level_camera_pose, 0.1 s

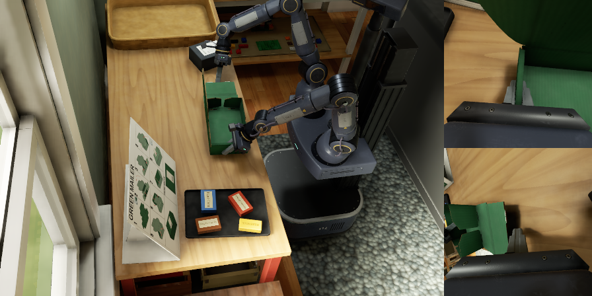R 70 1371 1577, -10 81 -58, -10 57 81, 0. L 102 1385 1176, -57 82 4, -12 -13 98, 9. Base. Camera 2152, 5 76 65, 100 -6 0
R517843644490581442490557581000 L525846544443582504488487598009 B500500500

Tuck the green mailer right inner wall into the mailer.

R518842641490581442490557581000 L525848544442581502487489599007
